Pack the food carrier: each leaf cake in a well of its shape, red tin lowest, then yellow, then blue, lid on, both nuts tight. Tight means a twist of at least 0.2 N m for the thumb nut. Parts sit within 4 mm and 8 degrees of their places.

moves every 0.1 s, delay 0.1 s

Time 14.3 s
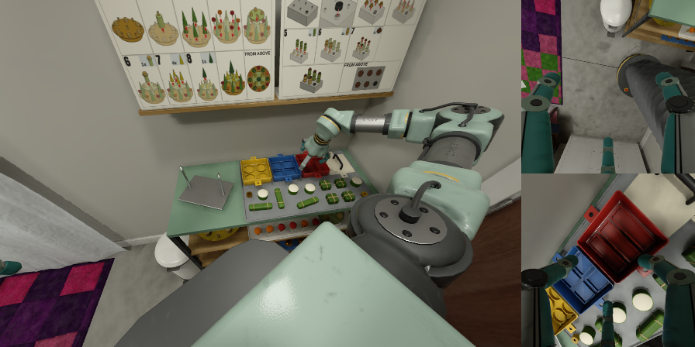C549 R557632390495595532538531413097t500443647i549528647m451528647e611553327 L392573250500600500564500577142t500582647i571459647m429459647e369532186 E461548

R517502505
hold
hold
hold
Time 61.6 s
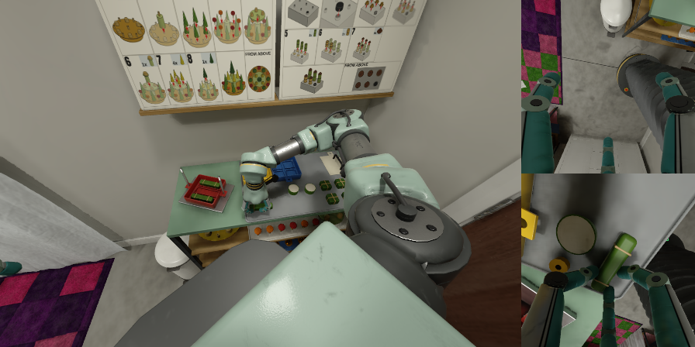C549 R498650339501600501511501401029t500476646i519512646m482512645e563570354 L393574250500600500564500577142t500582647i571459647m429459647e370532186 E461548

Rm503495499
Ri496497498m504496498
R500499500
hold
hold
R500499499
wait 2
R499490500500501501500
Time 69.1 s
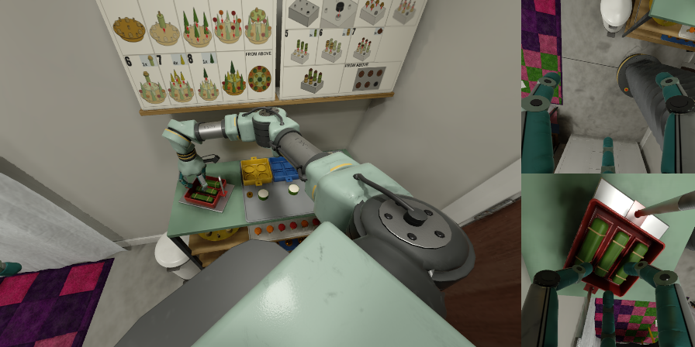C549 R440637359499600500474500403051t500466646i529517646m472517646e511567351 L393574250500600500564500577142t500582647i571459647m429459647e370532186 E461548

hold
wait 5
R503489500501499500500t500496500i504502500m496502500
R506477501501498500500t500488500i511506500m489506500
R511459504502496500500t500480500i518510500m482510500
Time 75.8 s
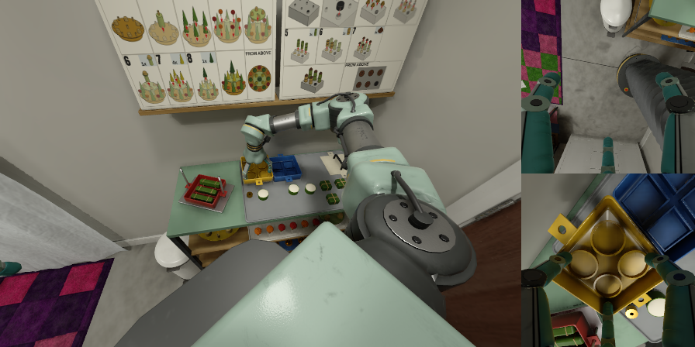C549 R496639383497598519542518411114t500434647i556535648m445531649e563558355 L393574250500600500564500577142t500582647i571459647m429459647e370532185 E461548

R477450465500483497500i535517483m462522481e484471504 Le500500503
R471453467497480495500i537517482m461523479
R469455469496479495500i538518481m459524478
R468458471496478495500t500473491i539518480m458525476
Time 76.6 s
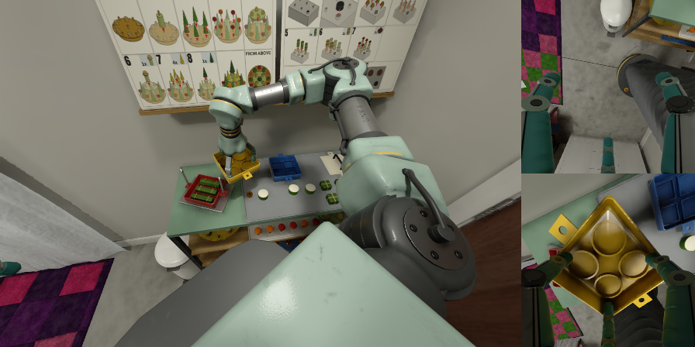C549 R478609362496599516577513437114t500435648i556536648m445533650e550540357 L393573250500600500564500577142t500582647i571459647m429459647e370532186 E461548

R466496487496478497500t500470490i545518474m455524473
R466497489496478498500i545518475
R466497492496478498500i545517475
R466498495496478498500
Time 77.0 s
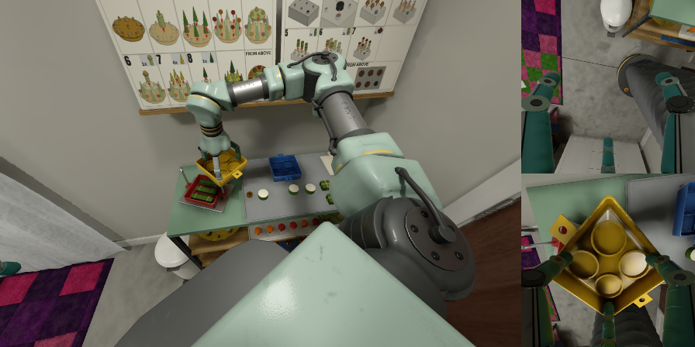C549 R466608357497599510591507460114t500435647i557536648m446533650e538537357 L393574250500600500564500577142t500582647i571459647m429459647e370532186 E461548

R465497497496478499500m454523474
R466499500496478499500t500469490i545517475
R467500503496480500500i546516475
R475508504497484500500m454522473
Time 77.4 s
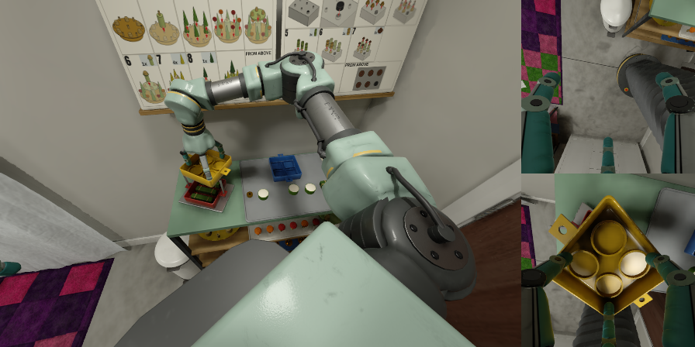C549 R454607356497600504599503485114t500435647i557536648m446533650e525537355 L393574250500600500564500577142t500582647i571459647m429459647e370532186 E461548

R484518503498490500500t500469489
R494523501
R499519500i545517474
R502511500
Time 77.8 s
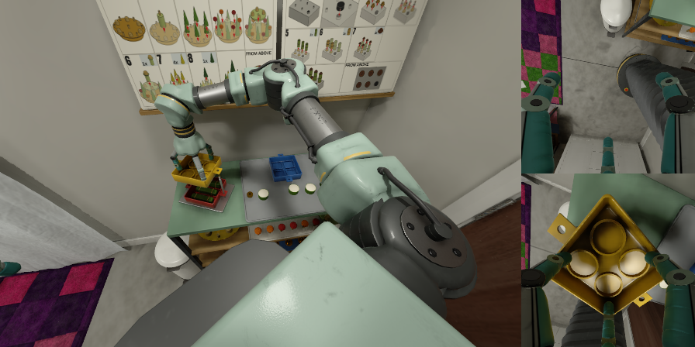C549 R447613357498600500600502500114t500434646i558534649m447532650e518541354 L393574250500600500564500577142t500582647i571459647m429459647e370532186 E461548

Rt500470490m452523473
Ri546518474
Rt500470490
hold
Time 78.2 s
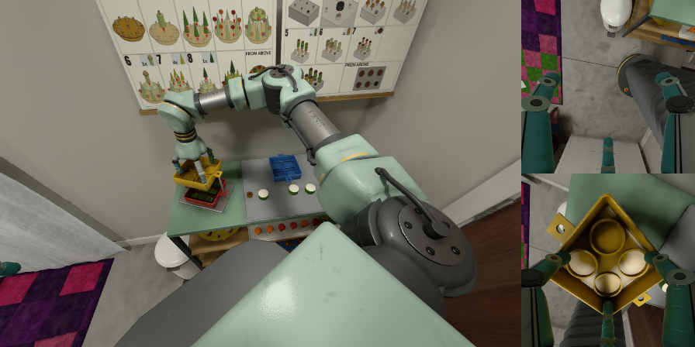C549 R446616357498600500600502500114t500433647i557533648m446531650e517543354 L393573250500600500564500577142t500582647i571459647m429459647e370532186 E461548

Rt500470490
hold
Rt500471490
hold
R501498499t500472490
hold
Rt500473491
R502499499502500500500
R503501498504500500500
R503503497504500499500
R503504498t500474491
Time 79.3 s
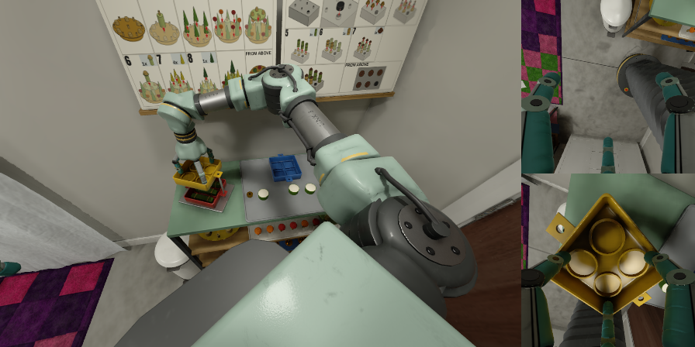C549 R447617357498600502600502500114t500433647i557533648m446531650e517543354 L393574250500600500564500577142t500582647i571459647m429459647e370532186 E461548

R502504499
R501505499t500474492
R501505500
R501505499t500475492
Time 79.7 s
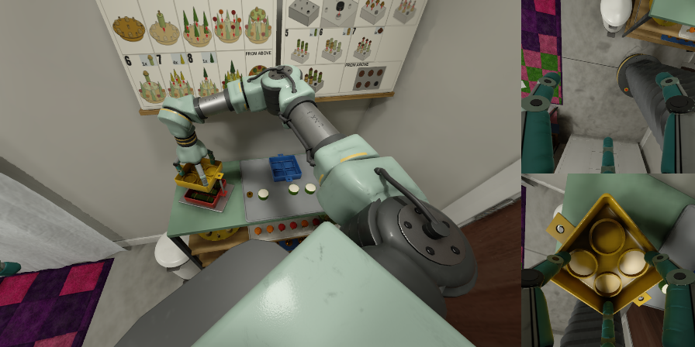C549 R447619357499600504600501500114t500433646i558533648m446531650e517544354 L393574250500600500564500577142t500582647i571459647m429459647e370532186 E461548

R501504500
R501504499t500475492
R502504499t500476493
R502504499
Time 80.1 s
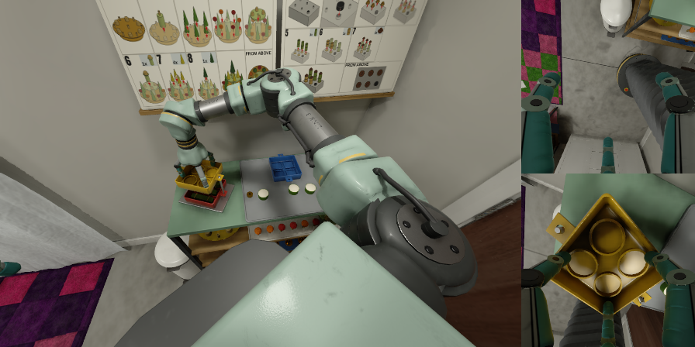C549 R447621357499600504600501500114t500433646i558533648m446531650e516545354 L393574250500600500564500577142t500582647i571459647m429459647e370532186 E461548

R502505499
R501505500
R501503500t500477493
Rt500477494
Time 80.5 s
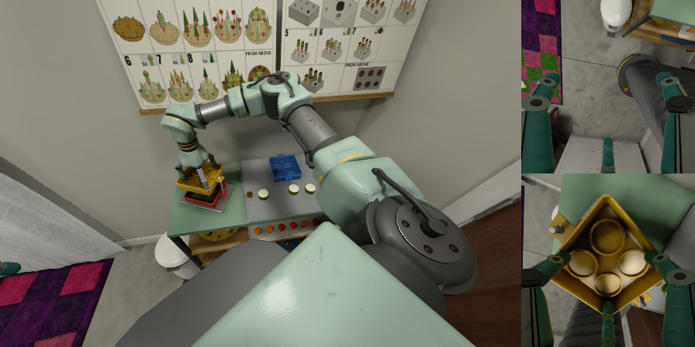C549 R447623356499600504600501500114t500433646i558533648m446531650e516547354 L393574250500600500564500577142t500582647i571459647m429459647e370532186 E461548

hold
hold
R502507499t500478494
R502517499
R502527499
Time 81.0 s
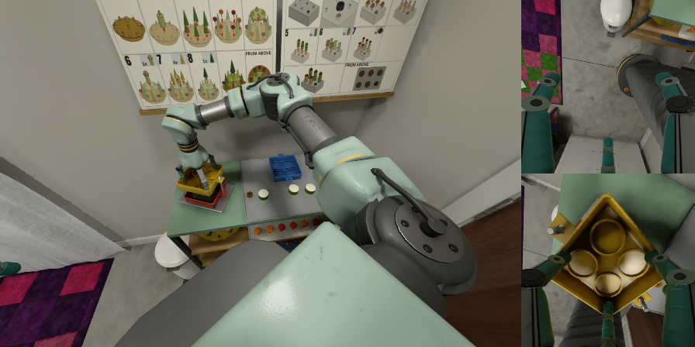C549 R447624357499600504600501500114t500433647i558534648m446531650e516547354 L393574250500600500564500577142t500582647i571459647m429459647e370532186 E461548

R501529499
R501523500
R502515499
Rt500477493
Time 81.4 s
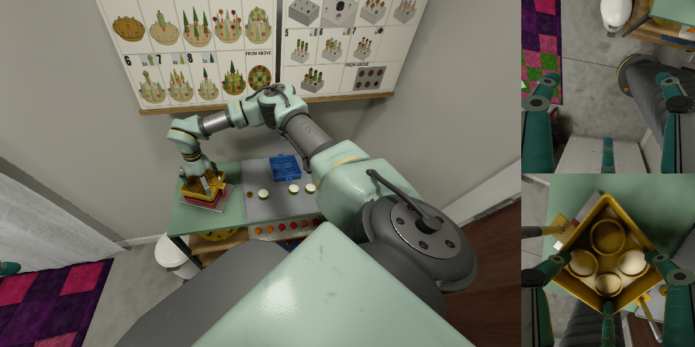C549 R447634356499600504600501500114t500434647i558534648m447532650e515553354 L393574250500600500564500577142t500582647i571459647m429459647e370532186 E461548

R502501499m452522473
hold
Rt500492498i523507491m474512489
Rt500501499i500498497m495501496
Rt500503499i496496498m500499496
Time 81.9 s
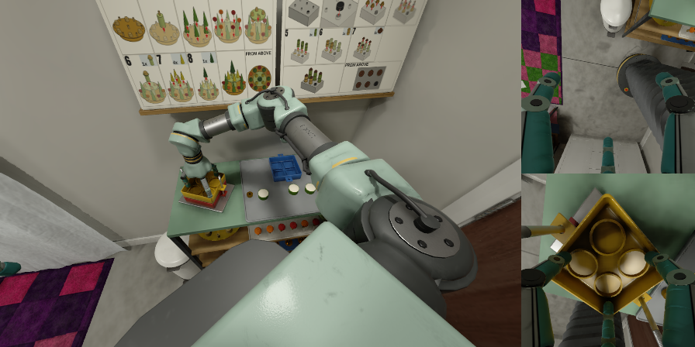C549 R447636356499600504600501500114t500434647i557534648m447532650e515555354 L393574250500600500564500577142t500582647i571459647m429459647e370532186 E461548

Rt500504500i494496499m498500498
Rt500505500m502498499
Rt500504500m502499500
Rt500503500i498499500
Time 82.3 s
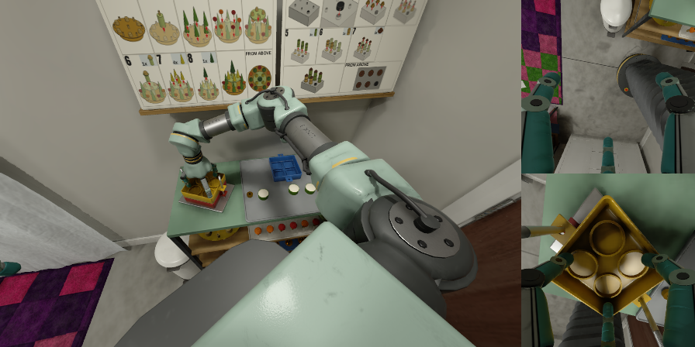C549 R447636356499600504600501500106t500438647i553530646m448530647e515555354 L393574250500600500564500577142t500582647i571459647m429459647e370532186 E461548

R501499500t500499500
Rt500509501i485491500m515491500
Rt500502500i499500500m501500500
R501497500i502501500
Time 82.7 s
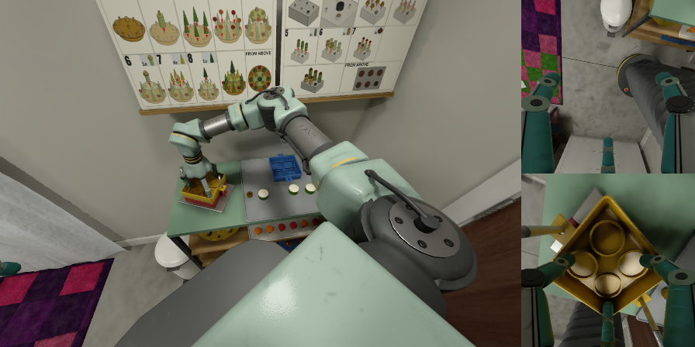C549 R447636357499600504600501500099t500441647i549528646m451528647e515555354 L393574250500600500564500577142t500582647i571459647m429459647e370532186 E461548

R501490500m493504500
R501482500
R502476499
R502475499
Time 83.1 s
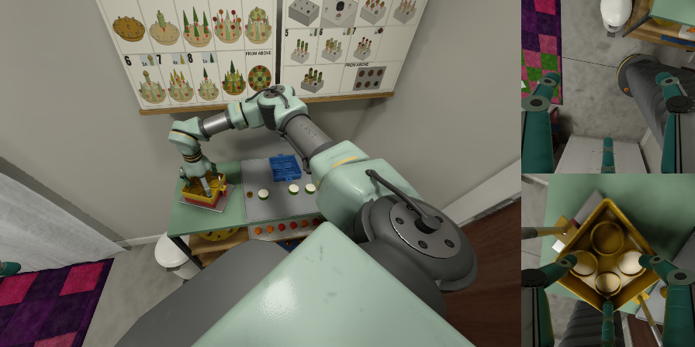C549 R447634357499600504600501500099t500442646i550529647m450529647e515553354 L393574250500600500564500577142t500582647i571459647m429459647e370532186 E461548

R502482499
R501490499
hold
hold
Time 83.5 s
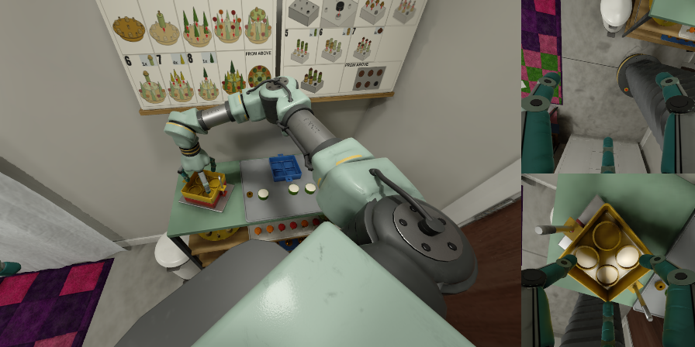C549 R447628357499600504600501500100t500442646i550529647m450529647e516549354 L393574250500600500564500577142t500582647i571459647m429459647e370532186 E461548

R501499500
hold
hold
R502499500
hold
R502499500
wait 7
R506491500t500510500i493496500m506496500
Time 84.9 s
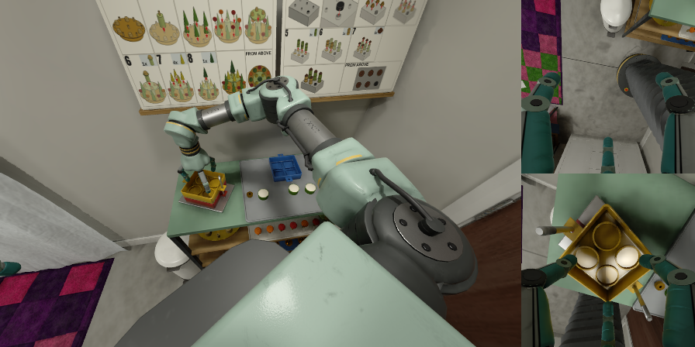C549 R447627357499600504600501500100t500442646i550529647m450529647e516549354 L393574250500600500564500577142t500582647i571459647m429459647e370532186 E461548

R512481500t500514500i489494500m510494500
R522467501m510494500
R534460501t500510500i490494500m510494500
R547467503499500500500t500511500i490494500m510494500
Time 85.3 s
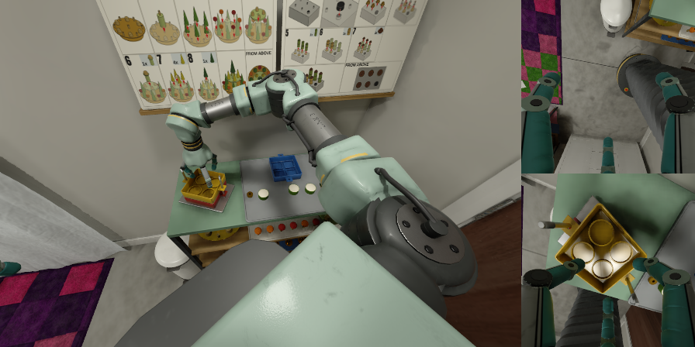C549 R452621357499600505600501500077t500455647i541524647m459524647e520546355 L393574250500600500564500577142t500582647i571459647m429459647e370532186 E461548

R559481503t500510500i490494500m511494500
R565495504t500504499i495497499m506497499
R567502504t500513497i483490495m517490495
R566510504499500499500t500503499i497498499m504498499
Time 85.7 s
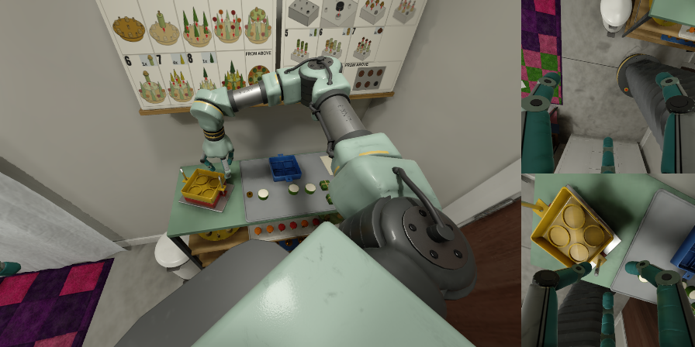C549 R471614358498600504600502500055t500465646i531518646m469518646e538540357 L393573250500600500564500577142t500582647i571459647m429459647e370532186 E461548

R564516504t500511497i487493496m513493496
R563521503498500499500t500495502i506503503m494503503
R562522503m494503502
R563523503
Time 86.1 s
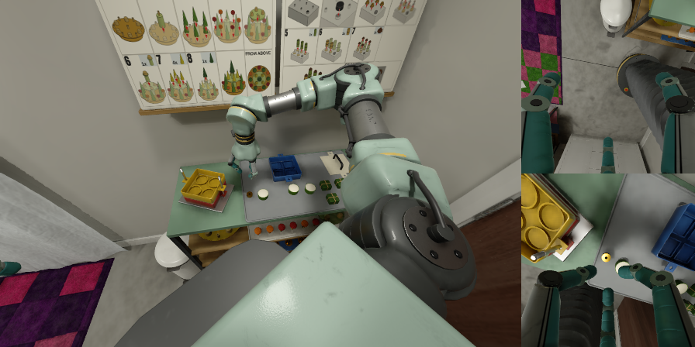C549 R493620360499600503600501500040t500471645i524514645m476514645e559543356 L393573250500600500564500577142t500582647i571459647m429459647e370532186 E461548

R563523503
R562523503499500500500i501501500m499501500
R562523503
R559522503
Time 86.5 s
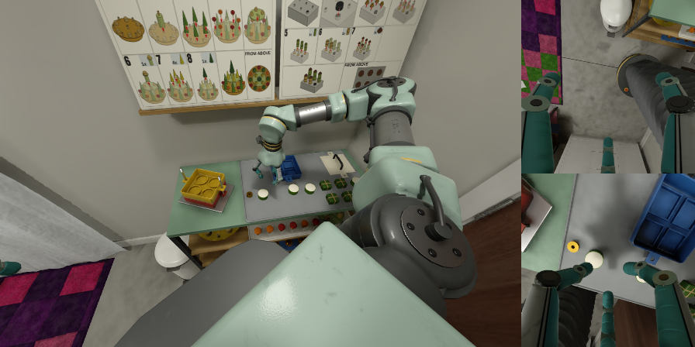C549 R514629362499600501600501500051t500466647i529517647m471517646e579548350 L393573250500600500564500577142t500582647i571459647m429459647e370532186 E461548

R555520502
R546517502499499499500
R537514501
R526509501
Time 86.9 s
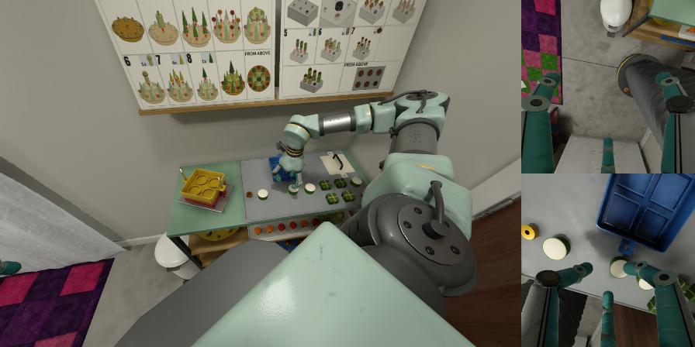C549 R533636363499600500600501501052t500466647i529517647m471517646e594552342 L393573250500600500564500577142t500582647i571459647m429459647e369532186 E461548

R517505500
R509502500
R504500499
hold
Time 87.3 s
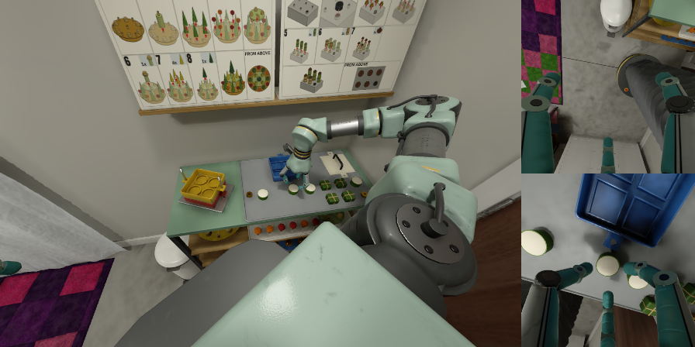C549 R539638363500600500600500501052t500466647i529517647m471517646e599553338 L392573250500600500564500577142t500582647i571459647m429459647e369532186 E461548

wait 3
R499498499
hold
R499498498
hold
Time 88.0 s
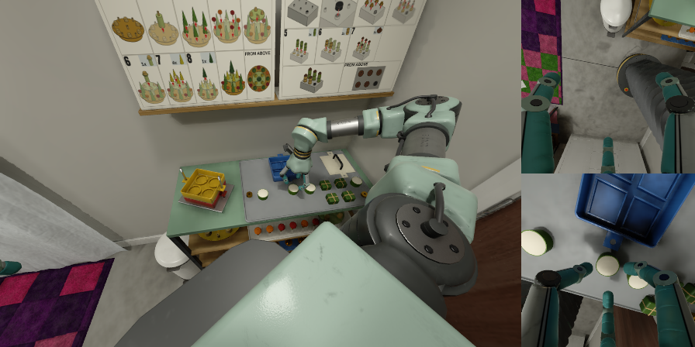C549 R538638363500600500600500501052t500466647i529517647m471517646e599553338 L393573250500600500564500577142t500582647i571459647m429459647e369532186 E461548

hold
R500498499
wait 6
R500505499
R500512499
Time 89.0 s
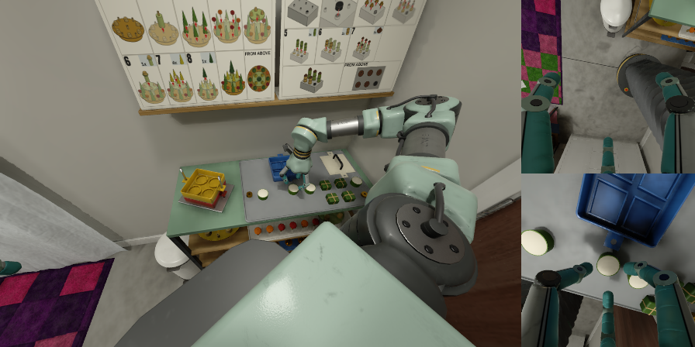C549 R538638363500600500600500501052t500466647i529517647m471517646e599553338 L393573250500600500564500577142t500582647i571459647m429459647e369532186 E461548

R500520499
R500523499e490503508
R501520499e491501507
R501514499
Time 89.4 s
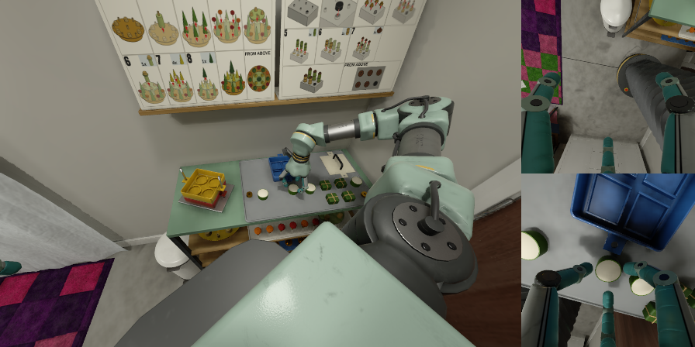C549 R538644363500600500600500501052t500466647i529517647m471517646e597554340 L392573250500600500564500577142t500582647i571459647m429459647e369532186 E461548

hold
R500502498
hold
Rt500505500i496498500m503498500
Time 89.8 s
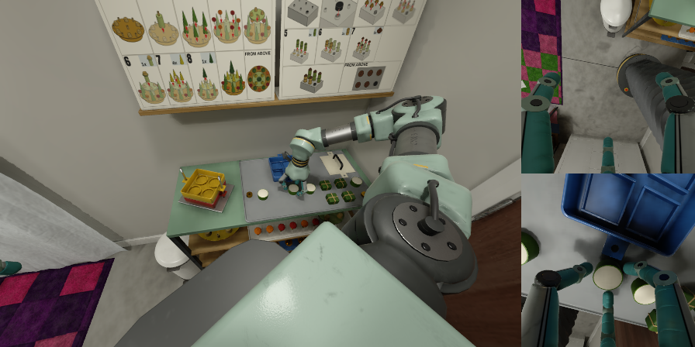C549 R538648363500600500600500501052t500466647i529517647m471517646e596555341 L393574250500600500564500577142t500582647i571459647m429459647e370532186 E461548

Ri495497500m504498500
Rt500505500m504498500
Rt500505500i495497500m504498500
Rt500501500i499500500m501499500
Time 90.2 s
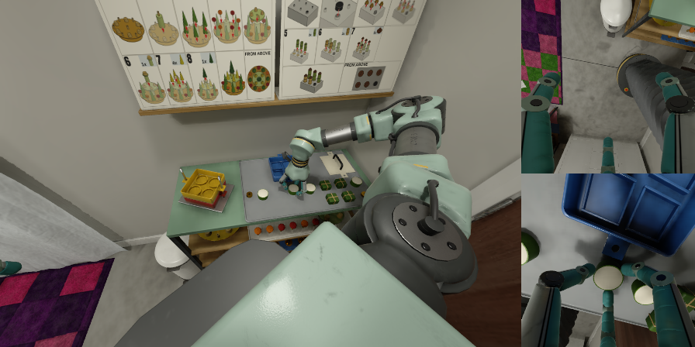C549 R538648363500600500600500501043t500471647i526515647m474515647e596555341 L393574250500600500564500577142t500582647i571459647m429459647e369532186 E461548

Rt500504499i495497498m504498499
Rt500507497i491494496m508495497
Rt500510496i488492494m512493495
Ri489493496
Rt500508497i489493496
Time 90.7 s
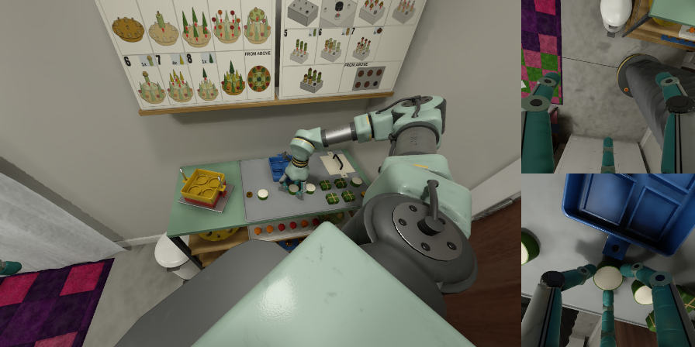C549 R538648363500600500600500501041t500472646i524514646m475515646e596555341 L393574250500600500564500577142t500582647i571459647m429459647e369532186 E461548

hold
Rm510494496
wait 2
R500490499
R497480499
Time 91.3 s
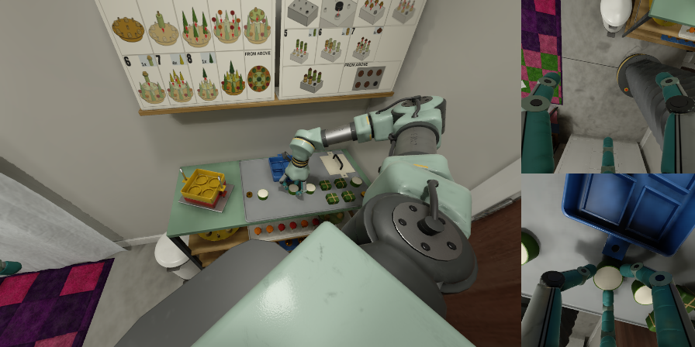C549 R538648363500600500600500501040t500472646i524514646m475514646e596555341 L393574250500600500564500577142t500582647i571459647m429459647e369532186 E461548

R484469497
R469463495499500499500
R454464493498500499500
R445467492497500498500
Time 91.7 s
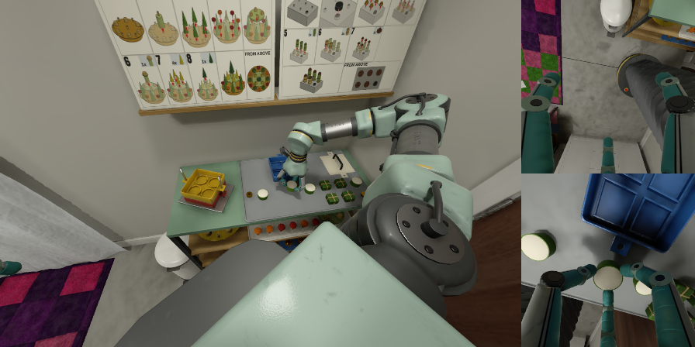C549 R534640362500600500600500501040t500472646i524514646m475514646e595553341 L392573250500600500564500577142t500582647i571459647m429459647e369532186 E461548

R441471491
R440471491498500498500e444484526
R440472491497501498500e443484523
R440471491e439484520
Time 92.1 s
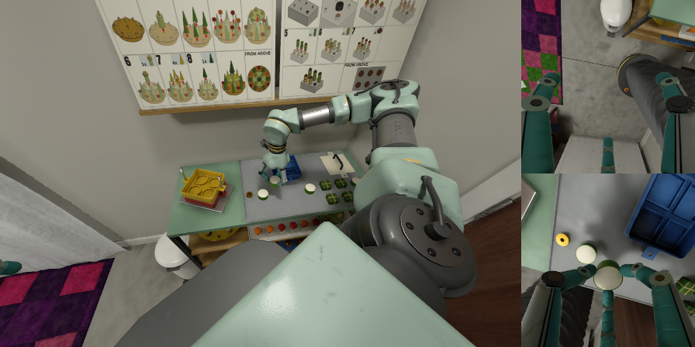C549 R514630360502600497600498501040t500472646i524514646m475514646e579548350 L393574250500600500564500577142t500582647i571459647m429459647e370532186 E461548

R441472491497501499500e439486516
R441472491497500499500e439486512
R441472491497500499500e439485508
R440472491
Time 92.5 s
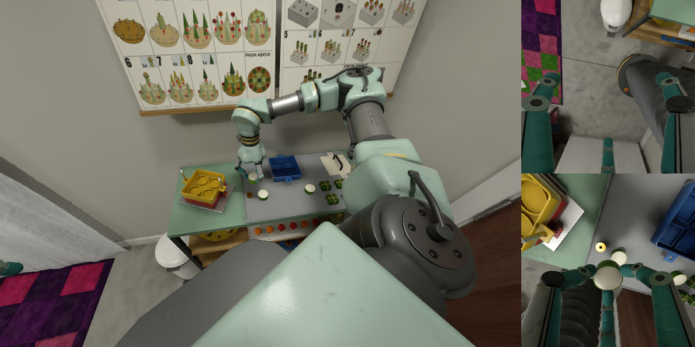C549 R493621357504600493600496500040t500472646i524514646m475514646e559543356 L393574250500600500564500577142t500582647i571459647m429459647e370533186 E461548

R440472491498500499500
R440475491498500499500
R439483491497500499500
R440494491497500499500 L501499499
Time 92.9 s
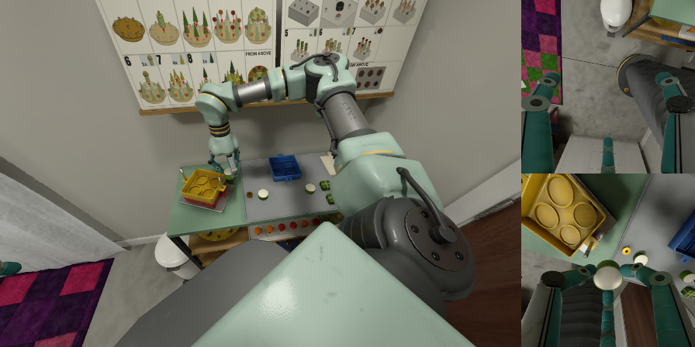C549 R472611354506599490600494500040t500472646i524514646m475514646e538537357 L393574250500600500564500577142t500582647i571459647m429459647e370532186 E461548

R449513492
R460528494499500499500
R476536496499500500500
R488534498
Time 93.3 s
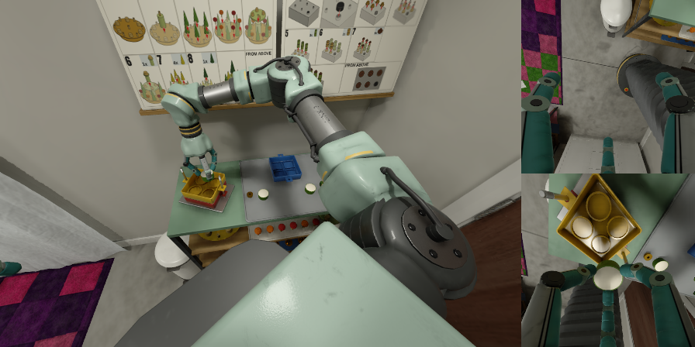C549 R454614351508599487600492500040t500472646i524514646m475514646e519540354 L393574250500600500564500577142t500582647i571459647m429459647e370532186 E461548

R497525499
R500516499
R501508499
hold
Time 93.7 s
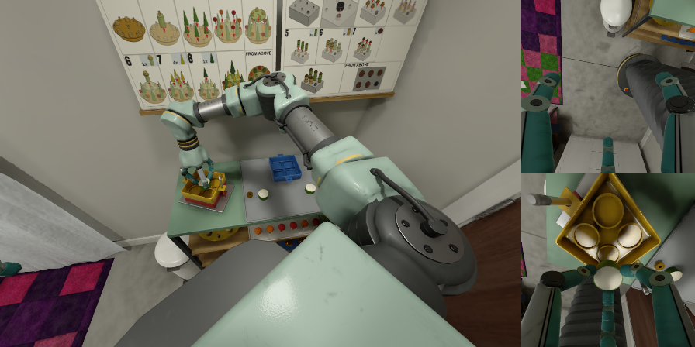C549 R450624351508599486600492501040t500472646i524514646m475514646e514547353 L393574250500600500564500577142t500582647i571459647m429459647e370532186 E461548

hold
hold
hold
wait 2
R502499500
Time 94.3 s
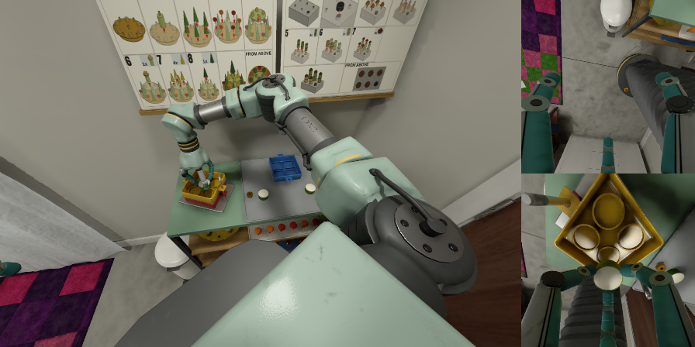C549 R450625351507599487600493501040t500472646i524514646m475514646e514548353 L393574250500600500564500577142t500582647i571459647m429459647e370532186 E461548

R503499500
hold
hold
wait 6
R501507500500499499500
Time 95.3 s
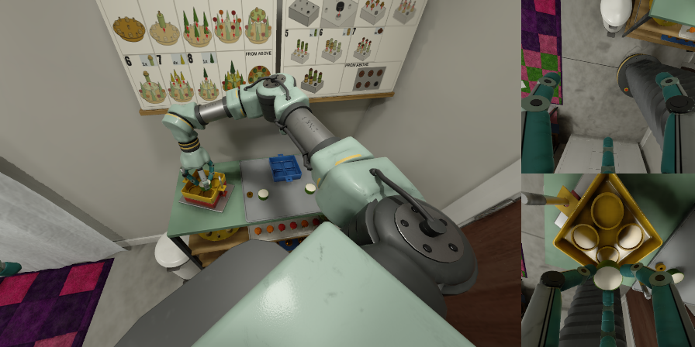C549 R450625351507599487600493501040t500472646i524514646m475514646e514548353 L393574250500600500564500577142t500582647i571459647m429459647e370532186 E461548

R500515500500499498500
R500521500
R500521499
R501517500
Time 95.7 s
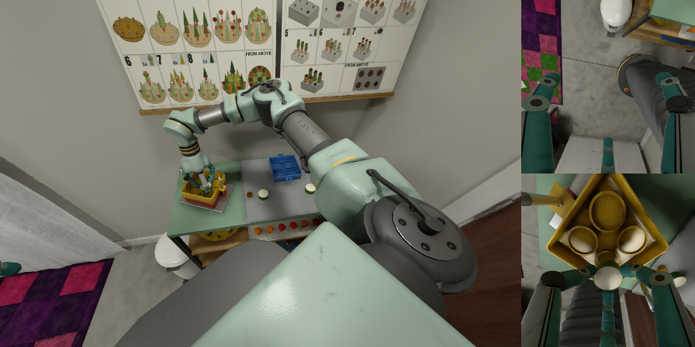C549 R450629351509599487600491501040t500472646i524514646m475514646e512550353 L393574250500600500564500577142t500582647i571459647m429459647e370532186 E461548

R502513500
R501506501
R501503501
R501503500504500503500
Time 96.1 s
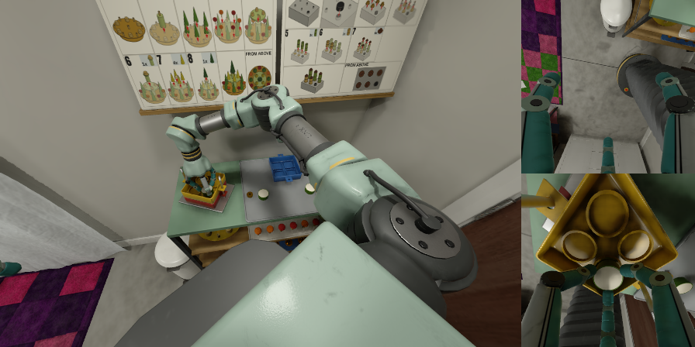C549 R450635351509599487600491501040t500472646i524514646m475514646e512554352 L393574250500600500564500577142t500582647i571459647m429459647e370532186 E461548

R502505497507500505500t500506498i492495497m508495497
R503504497507500504500t500502499i498498499m503498499
Rt500499500i501500500m499500500
Rt500498500i502501500m498501500
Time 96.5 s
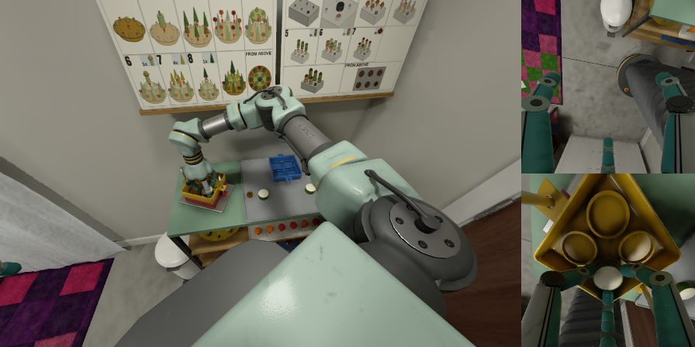C549 R450637351505600493600495501042t500471646i525514646m475514646e514554353 L393574250500600500564500577142t500582647i571459647m429459647e370532186 E461548

Rt500497500i503502500m497502500
hold
Rt500498500
Rt500498500i501501500
R501497499
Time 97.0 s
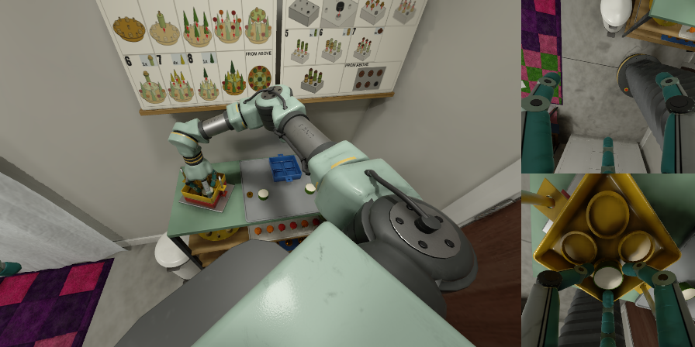C549 R450637351505600494600495501049t500468646i528516646m472516646e514554353 L393574250500600500564500577142t500582647i571459647m429459647e370532186 E461548

R501490499
R501483499i501500500
R502476500
R502474499
